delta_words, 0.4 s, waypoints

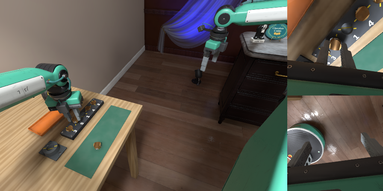R 315 356 627, 0 100 0, 70 0 71, 110. L -292 456 378, 0 100 0, 99 0 16, 25. Camera 502, -1 67 75, 100 1 0

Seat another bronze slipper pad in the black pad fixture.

R right 0 tipaway 0 L down 8 away 1 tipaway 0 close 25
